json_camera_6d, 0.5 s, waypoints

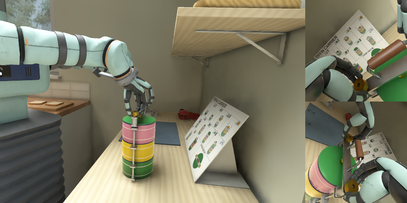R -60 34 561, -4 98 19, 68 -11 72, 23, tips 12 22 104, 20 57 105, 5 57 105. L -38 8 702, -4 98 18, -99 -2 -11, 23, tips 13 -21 104, 20 -57 105, 5 -57 105. Base. Camera 1259, 4 -98 -19
{"right": {"position": [-0.060, 0.034, 0.561], "rotation": [-0.729, -0.161, 0.665, 0.683, -0.107, 0.723], "gripper": 0.023, "thumb": [0.012, 0.022, 0.104], "index": [0.020, 0.057, 0.105], "middle": [0.005, 0.057, 0.105]}, "left": {"position": [-0.038, 0.008, 0.702], "rotation": [0.103, 0.188, -0.977, -0.994, -0.024, -0.110], "gripper": 0.023, "thumb": [0.013, -0.021, 0.104], "index": [0.020, -0.057, 0.105], "middle": [0.005, -0.057, 0.105]}, "base": [0.000, 0.000, 0.000]}

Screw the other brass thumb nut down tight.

{"right": {"position": [-0.060, 0.034, 0.561], "rotation": [0.084, -0.182, 0.980, 0.995, 0.065, -0.074], "gripper": 0.004, "thumb": [0.014, 0.040, 0.099], "index": [0.019, 0.048, 0.103], "middle": [0.005, 0.049, 0.102]}, "left": {"position": [-0.040, 0.009, 0.702], "rotation": [-0.714, 0.097, -0.693, -0.698, -0.166, 0.696], "gripper": 0.002, "thumb": [0.015, -0.051, 0.093], "index": [0.018, -0.042, 0.101], "middle": [0.004, -0.042, 0.099]}, "base": [0.000, 0.000, 0.000]}
